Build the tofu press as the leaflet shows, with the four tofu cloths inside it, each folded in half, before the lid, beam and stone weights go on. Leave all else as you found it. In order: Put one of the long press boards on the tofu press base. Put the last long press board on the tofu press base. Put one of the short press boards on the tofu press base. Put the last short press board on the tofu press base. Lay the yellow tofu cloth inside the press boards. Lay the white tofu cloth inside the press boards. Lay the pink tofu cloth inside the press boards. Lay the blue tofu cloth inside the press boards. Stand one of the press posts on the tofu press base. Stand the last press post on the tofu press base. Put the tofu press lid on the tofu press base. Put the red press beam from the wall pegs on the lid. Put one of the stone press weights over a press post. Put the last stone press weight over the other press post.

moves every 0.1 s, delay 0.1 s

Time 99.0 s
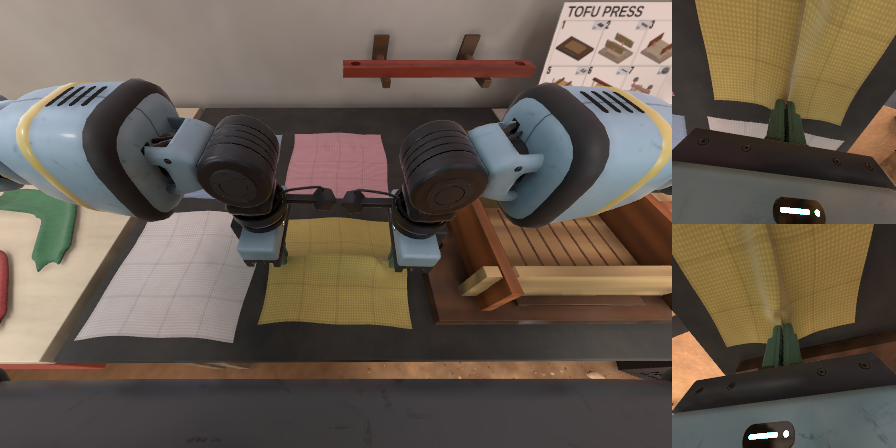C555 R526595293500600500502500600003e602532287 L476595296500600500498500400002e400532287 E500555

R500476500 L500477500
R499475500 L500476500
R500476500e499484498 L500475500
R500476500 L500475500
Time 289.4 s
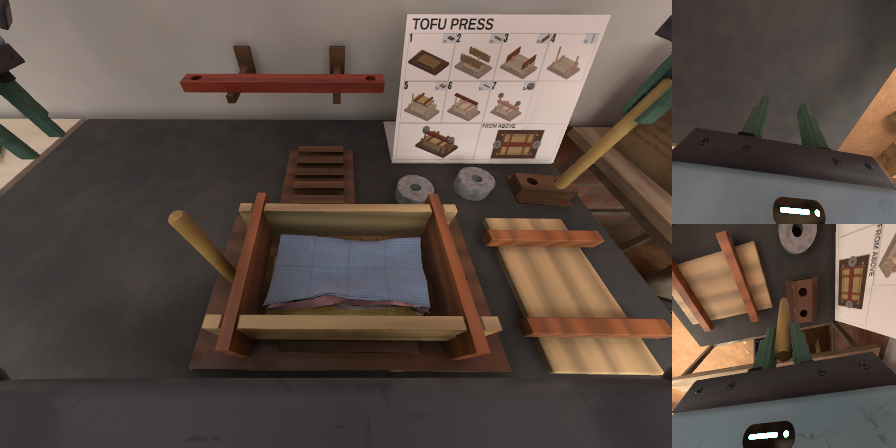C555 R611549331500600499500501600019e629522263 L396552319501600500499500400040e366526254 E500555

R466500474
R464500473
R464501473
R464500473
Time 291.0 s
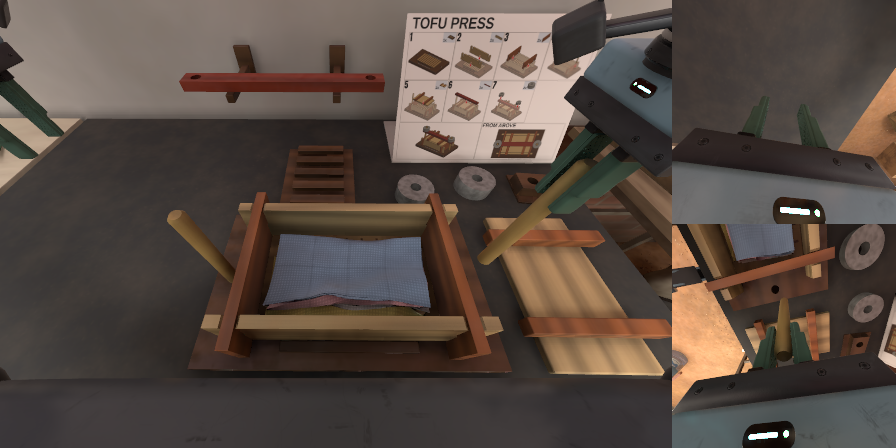C555 R560550291500600498500502600019e628518262 L396552319501600500499500400040e366526254 E500555

R490507493
R491507493
R492506494
R493505495
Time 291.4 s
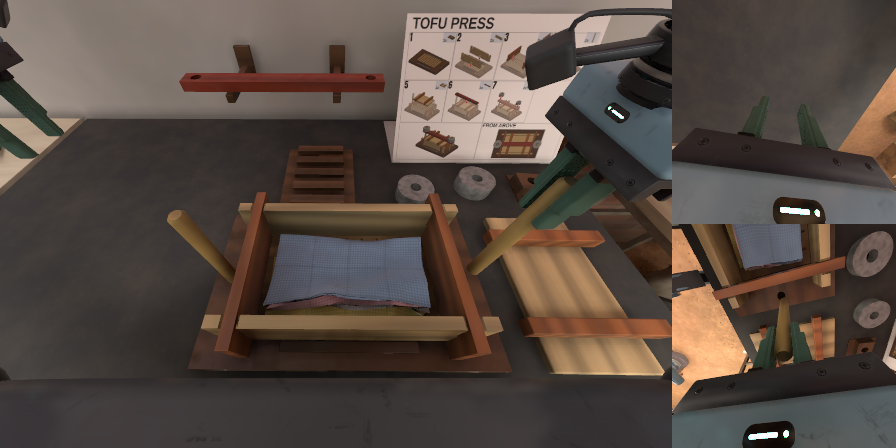C555 R556553288500600498500502600019e626518264 L396552319501600500499500400040e366526254 E500555

R496503497
hold
hold
R499503500
R498507500
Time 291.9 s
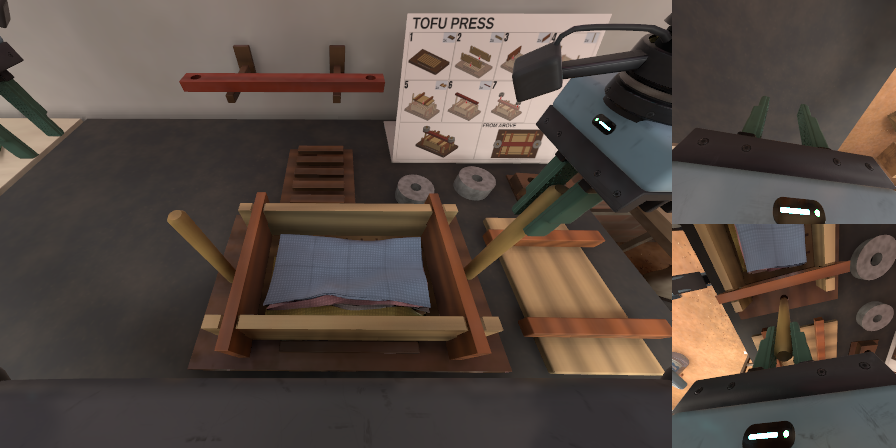C555 R554554287500600498500502600019e626518265 L396552319501600500499500400040e366526254 E500555

R498508500
R499508500
R500508500
R500507500
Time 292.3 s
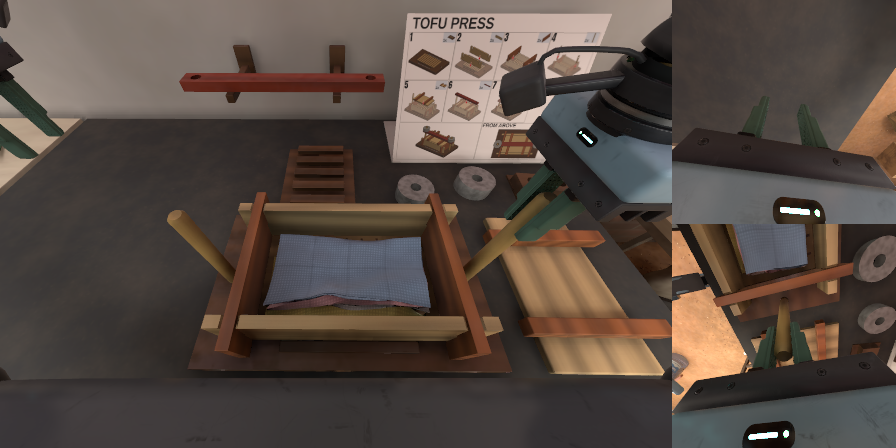C555 R553558286500600498500502600019e626519265 L396552319501600500499500400040e366526254 E500555

R500506500
R500506500
R500507500
R500507500
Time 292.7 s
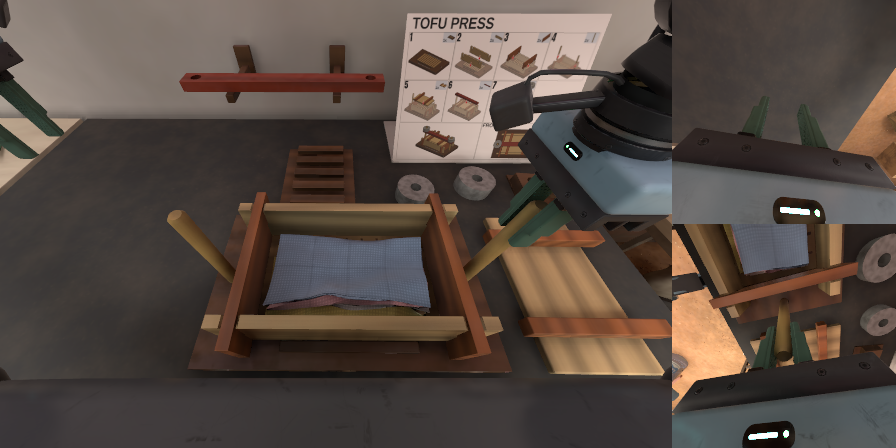C555 R553561286500600498500502600019e626520266 L396552319501600500499500400040e366526254 E500555

R500507500
R500506500
R500506500
R500506500
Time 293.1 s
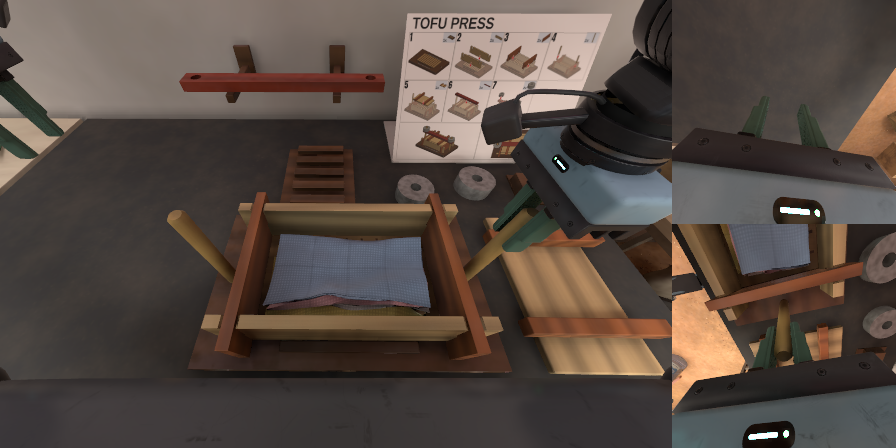C555 R553564286500600498500502600019e626522266 L396552319501600500499500400040e366526254 E500555

hold
R500504500
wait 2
R500502500
R500500500500500500527
hold
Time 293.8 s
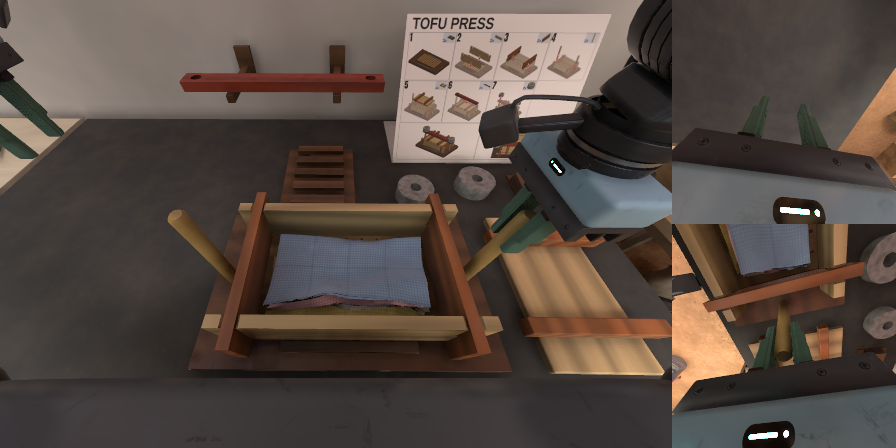C555 R553564287500600498500502600019e626522266 L396552319501600500499500400040e366526254 E500555

hold
hold
hold
hold
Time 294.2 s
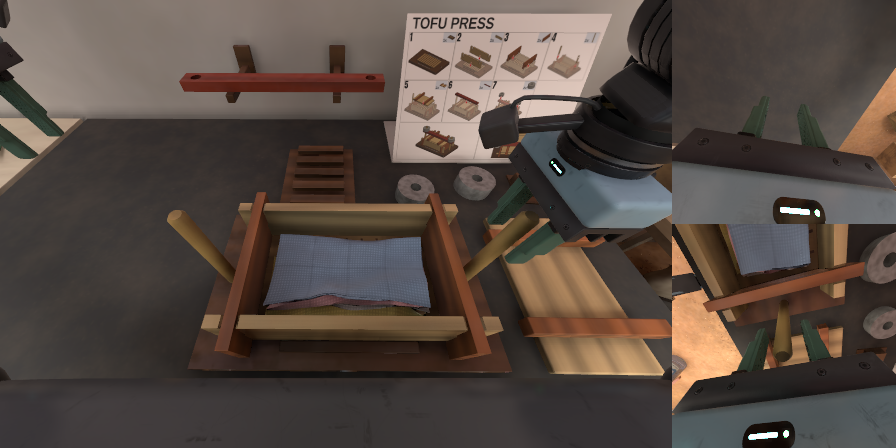C555 R553564286500600498500502600046e626522266 L396552319501600500499500400040e366526254 E500555

hold
hold
hold
R505498500
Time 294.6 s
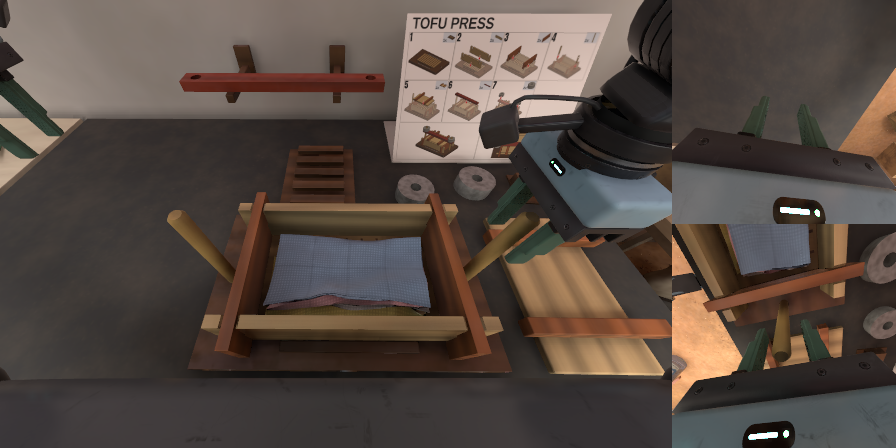C555 R553564286500600498500502600046e626522266 L396552319501600500499500400040e366526254 E500555

R510495500
R515492500e510498487
R519491500e512497483
R521490500
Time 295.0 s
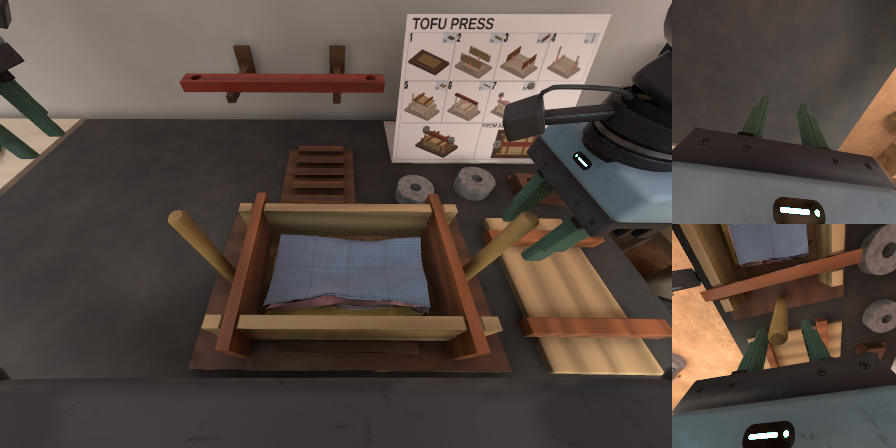C555 R558562287500600498500502600046e629523263 L396552319501600500499500400040e366526254 E500555

R521491500
R521492501
R521494503
R523498508
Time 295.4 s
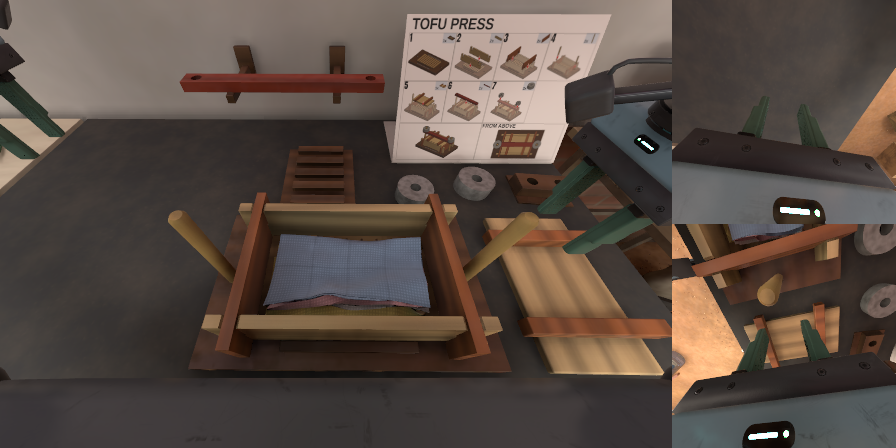C555 R568558287500600498500502600046e634523255 L396552319501600500499500400040e366526254 E500555

R526502512500500500500
R530507518
R534511522
R536512523
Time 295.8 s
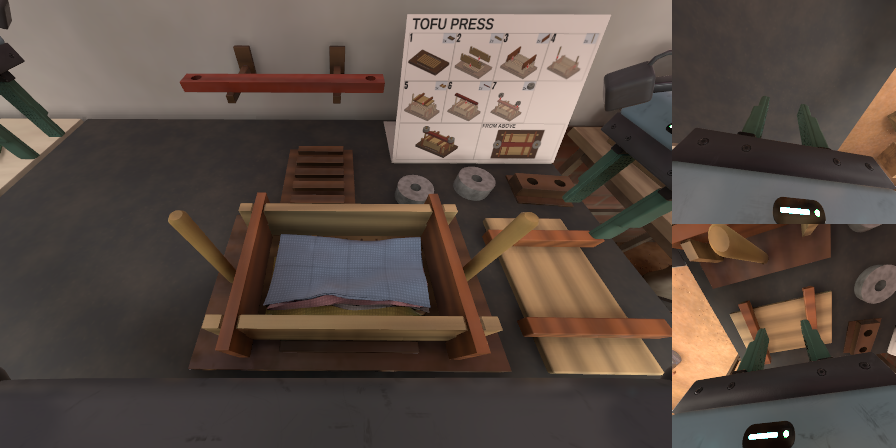C555 R580560293499600498500502600046e638527250 L396552319501600500499500400040e366526254 E500555

R535512522
R527514518
R519516513
R513518509
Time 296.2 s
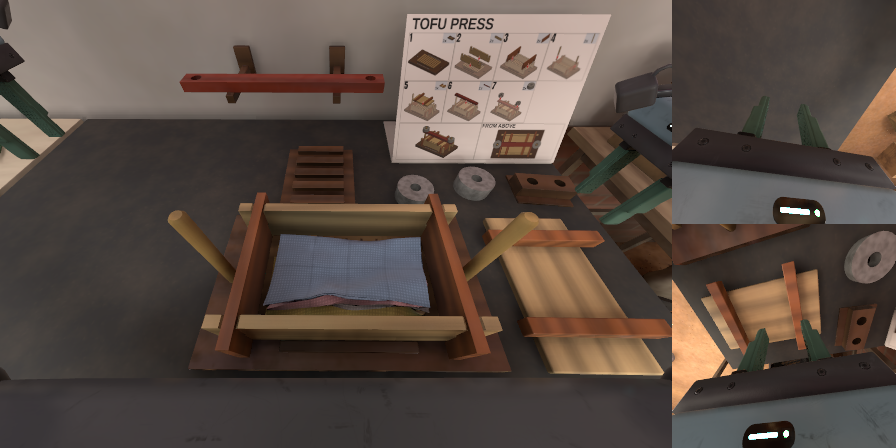C555 R593566302499600498500502600046e640531246 L396552319501600500499500400040e366526254 E500555

R509520507501501500503e501504496
R506523505e502504497
R505524504e502504497
R505524504
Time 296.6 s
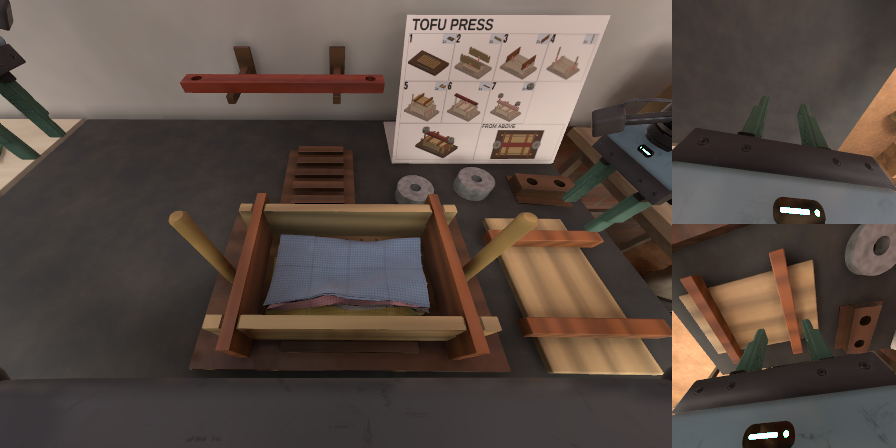C555 R596575305499600498501502600049e641533244 L396552319501600500499500400040e366526254 E500555

R505522504
R503518502
R502512501
R501506501
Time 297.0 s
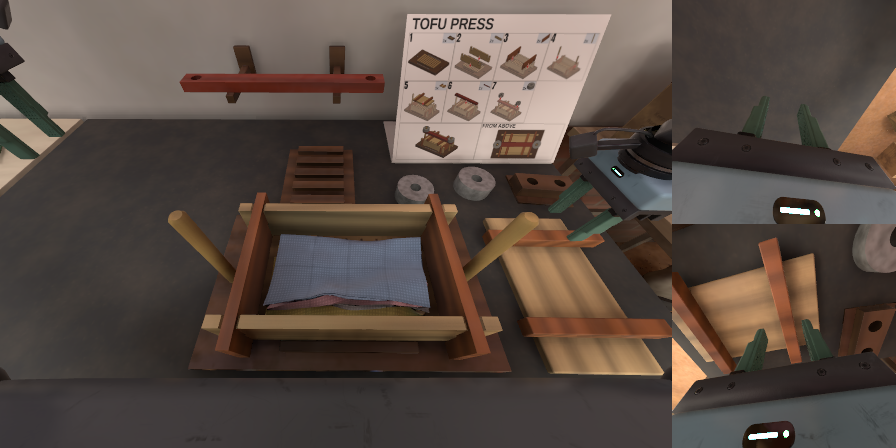C555 R598584306499600499501501600049e641535243 L396552319501600500499500400040e366526254 E500555

hold
hold
R500505500
R500510500500500499495
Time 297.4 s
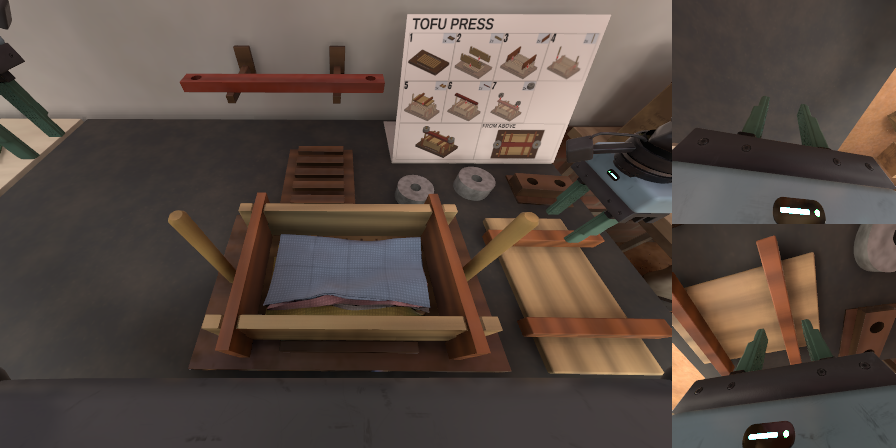C555 R598585306499600499501501600049e642536243 L396552319501600500499500400040e366526254 E500555

R500513500
R499514501
R500514500500500500497
R500515500500500500494
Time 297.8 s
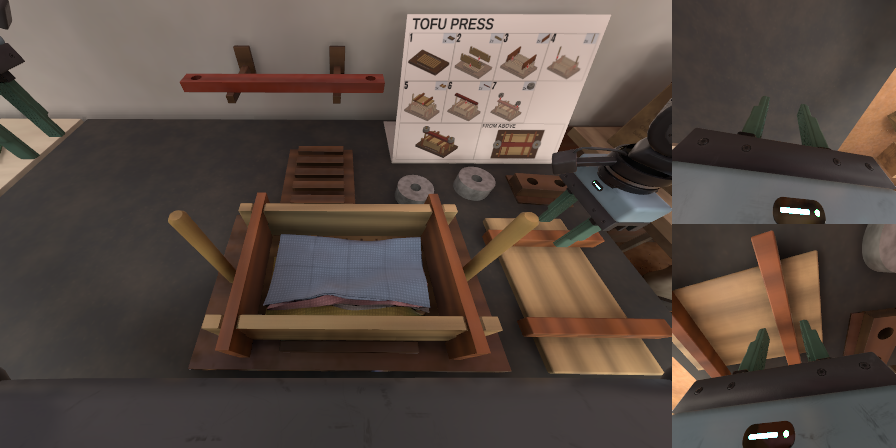C555 R598591306500600499501501600041e642537243 L396552319501600500499500400040e366526254 E500555

R500514500
R500514500
R500513501
R500511500
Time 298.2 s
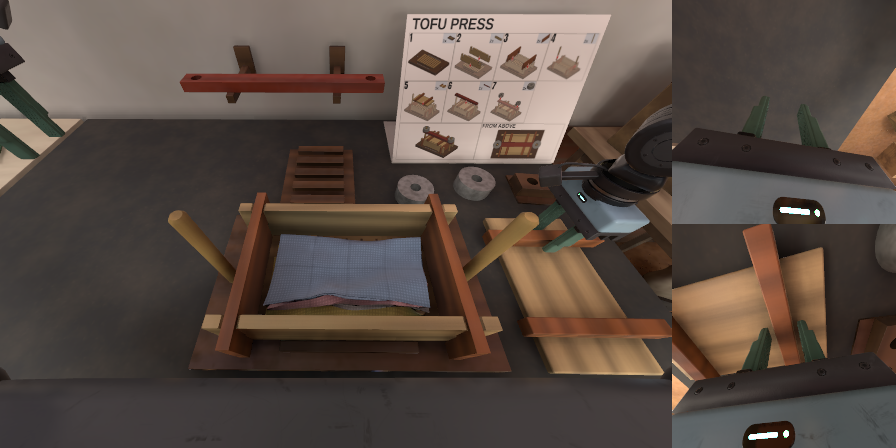C555 R598597306500600499501501600038e642539243 L396552319501600500499500400040e366526254 E500555

R500506500
R500501500500500500497
R500500500500500500497
hold
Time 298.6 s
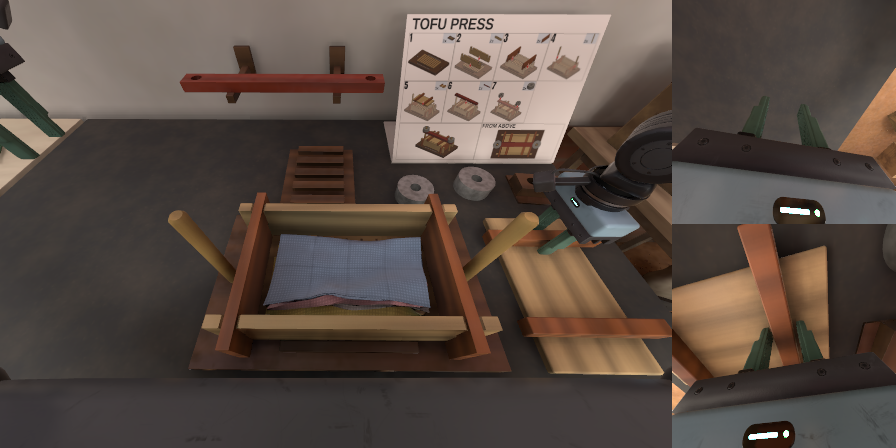C555 R598599306500600499501501600035e641540243 L396552319501600500499500400040e366526254 E500555

hold
hold
R500500500500500500465
hold
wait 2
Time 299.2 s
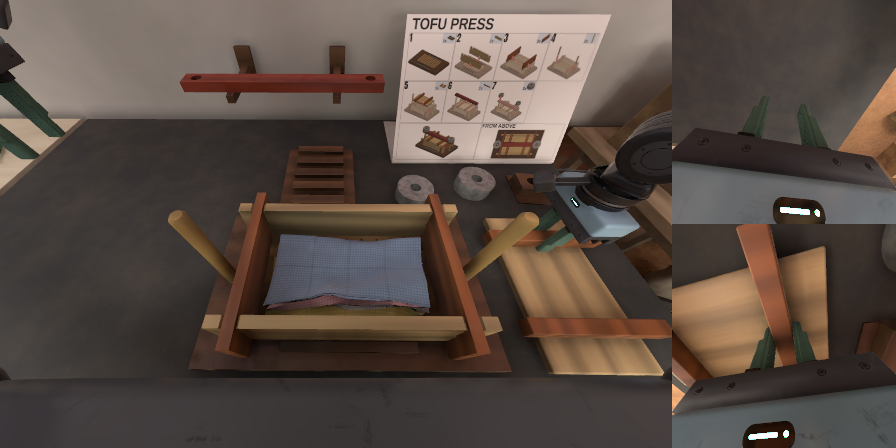C555 R598599307500600499501501600024e642540243 L396552319501600500499500400040e366526254 E500555

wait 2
R500496500
R500492500
R500488500
R500488500
R500487500
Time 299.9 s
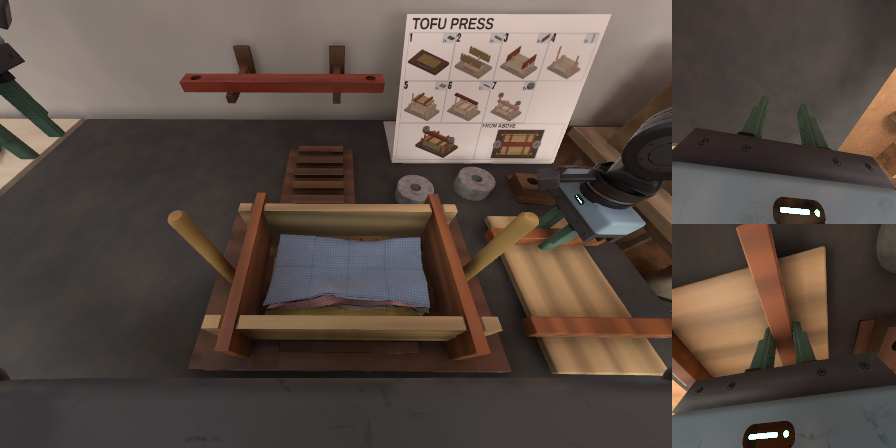C555 R598597307500600499501501600024e642539243 L396552319501600500499500400040e365526254 E500555

R500487500498500500500
R500488500
R500489500
R500489499
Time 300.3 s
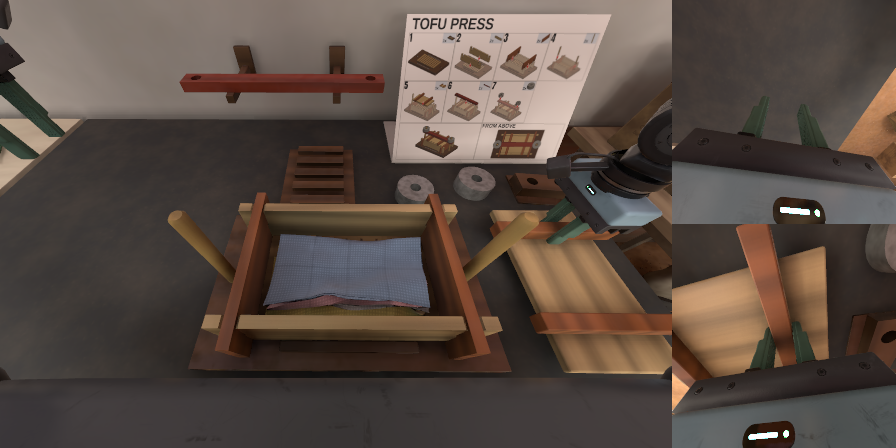C555 R598592307500600499501501600024e641538243 L396552319501600500499500400040e366526254 E500555

R500490499
Re500494501
hold
R500498500
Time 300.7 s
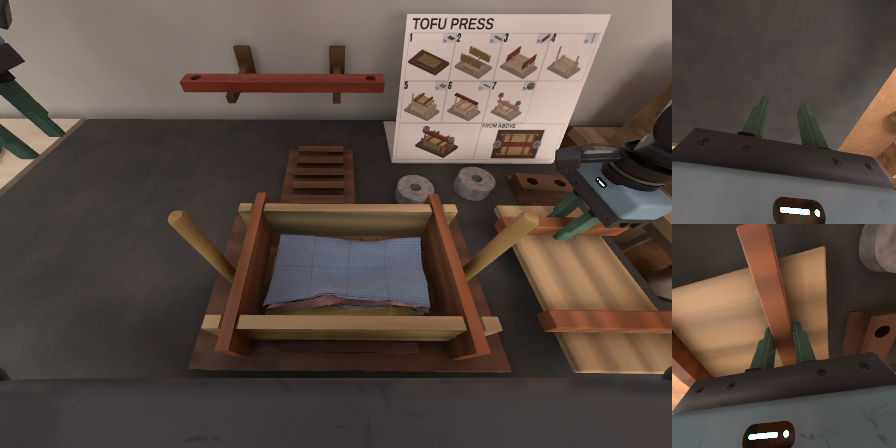C555 R598589307500600499501501600024e641537243 L396552319501600500499500400040e366526254 E500555

hold
hold
R501496504498502500500
R504493508498504500500
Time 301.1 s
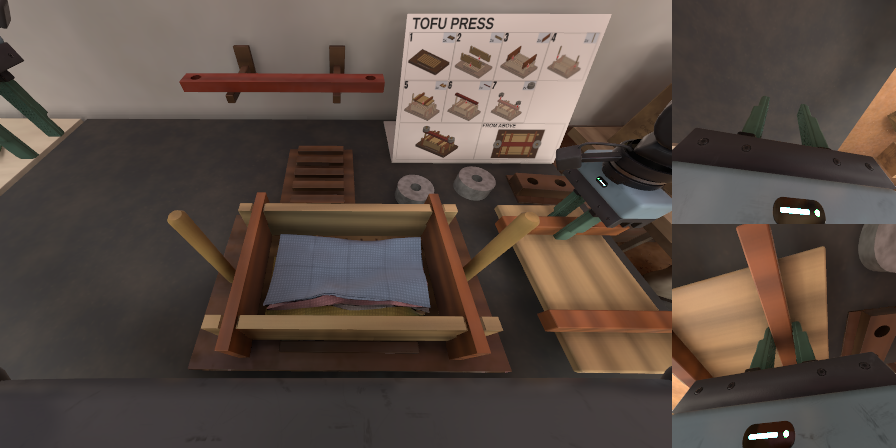C555 R599588307500600499501501600024e641536243 L396552319501600500499500400040e366526254 E500555

R506490511499505500500
R506489512500505500500
R506490512499506500500
R507491511499506500500
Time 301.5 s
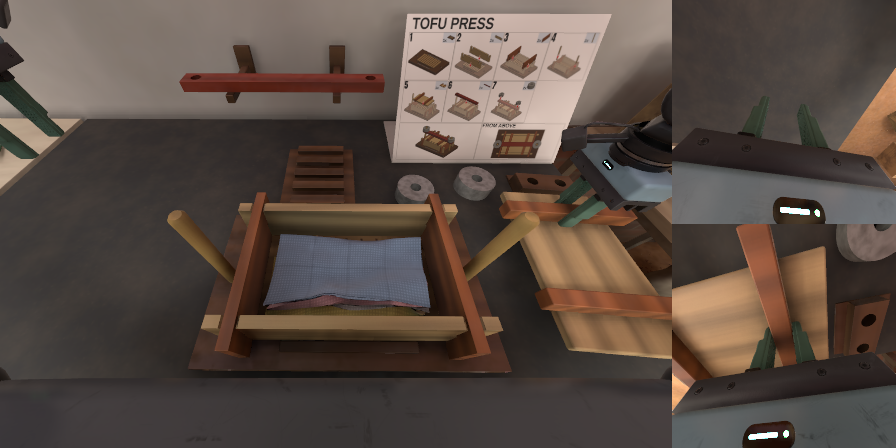C555 R601585312500600499509501600024e640535246 L396552319501600500499500400040e366526254 E500555

R506491510499507500500
R506492509499508500500
R506493507499509500500
R506493506499510500500
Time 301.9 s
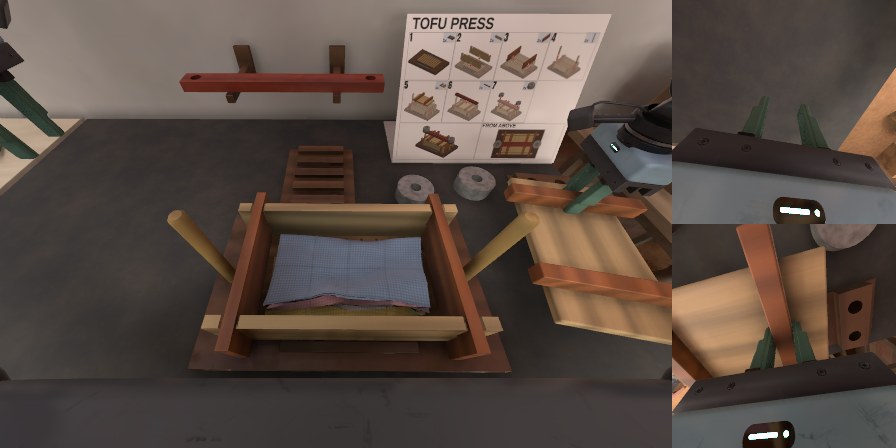C555 R604582316499600498520502598024e639534249 L396552319501600500499500400040e366526254 E500555

R505494505499510500500
R505494505499510500500
R506494505499510500500
R505494505499510500500
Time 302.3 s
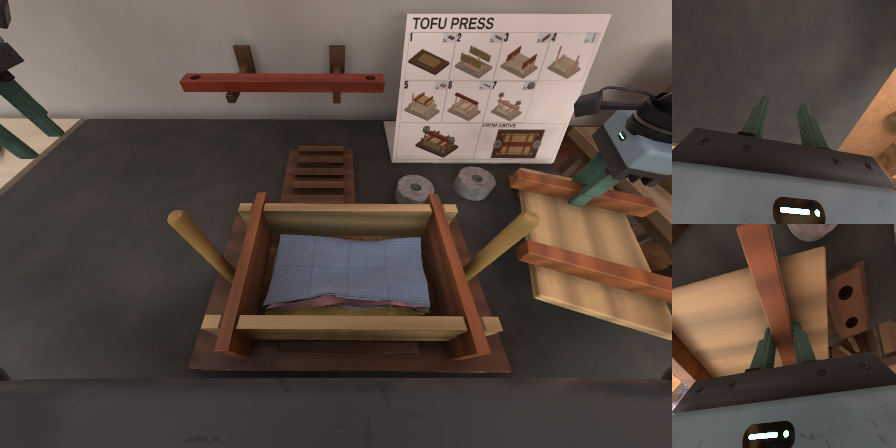C555 R606579319499600498535502594024e638534250 L396552319501600500499500400040e366526254 E500555

R505494506499510500500
R505493506499510500500
R506493505499510500500
R505494505499510500500
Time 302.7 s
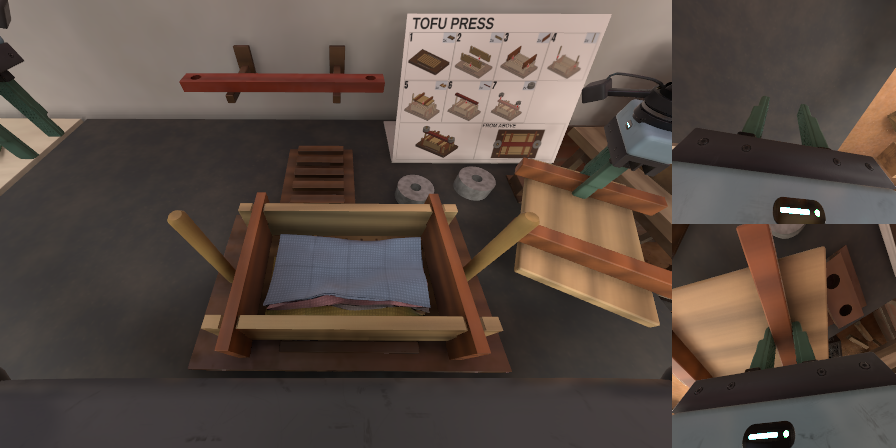C555 R609577322500600498550502587024e638533251 L396552319501600500499500400040e366526254 E500555

R505494506499510501500
R505494506499510501500
R505494505499510500500
R504494504499510500500
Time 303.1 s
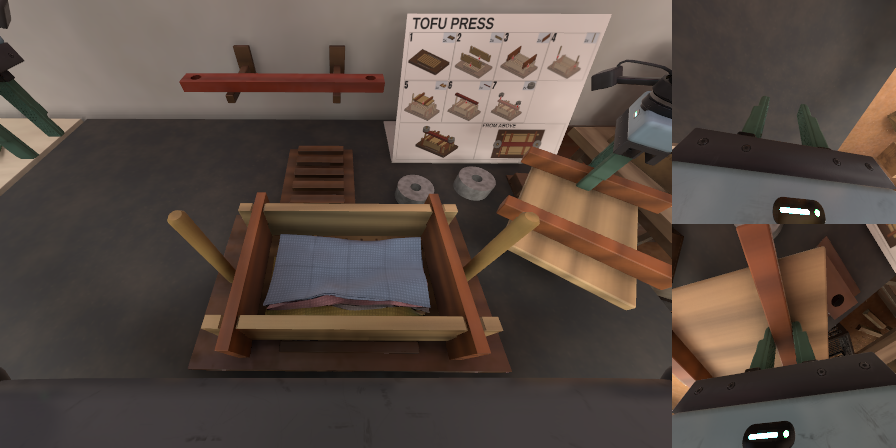C555 R611575324499600498563502578024e637533253 L396552319501600500499500400040e366526254 E500555

R502494503499510501500
R500494502499510501500e500495501
R498495500499510500500
R497495500499510500500
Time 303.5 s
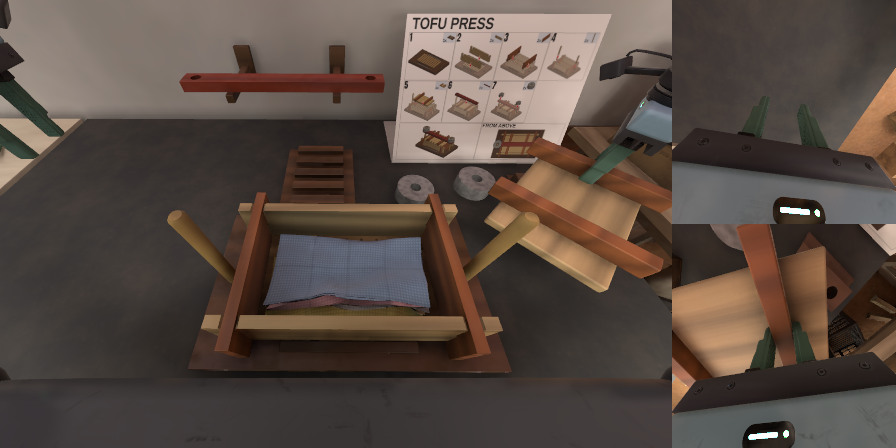C555 R612573326499600498574502567024e636532254 L396552319501600500499500400040e365526254 E500555

R496495499499509501500
R496495499500509501500
R495495498500510501500
R495495498499510501500
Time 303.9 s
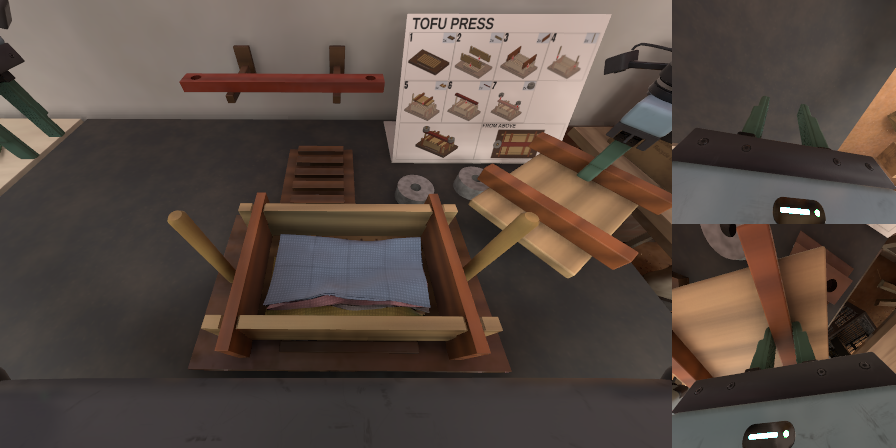C555 R610572325500600499583501555024e636531255 L396552319501600500499500400040e366526254 E500555

R495495498499510501500
R494495499499510501500
R494495498499510501500
R494495498499510501500
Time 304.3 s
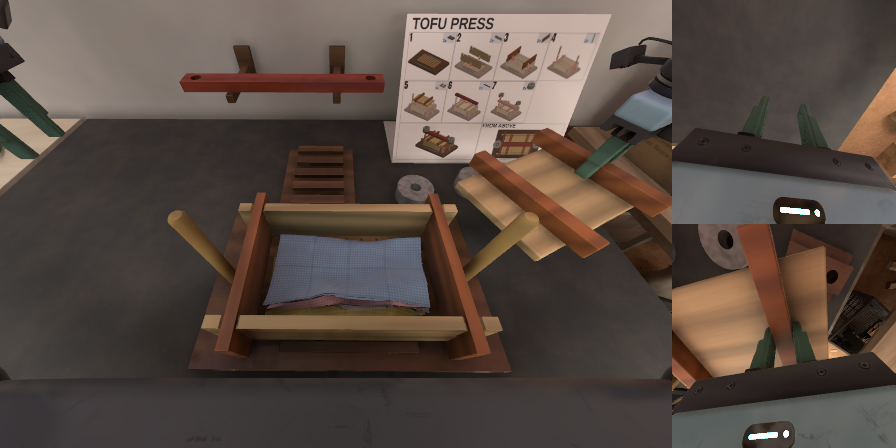C555 R608570325500600498591501541024e635531255 L396552319501600500499500400040e366526254 E500555

R495495498500510501500
R495495499500509501500
R495495499499510501500
R495495499499509501500
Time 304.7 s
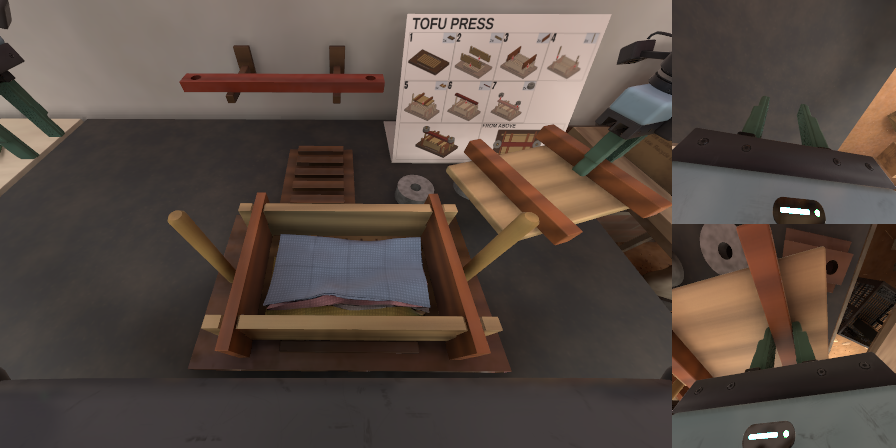C555 R606569324500600498596501527024e635530255 L396552319501600500499500400040e366526254 E500555

R497496499500505501500
hold
hold
hold
R495498499500504501500e499496500
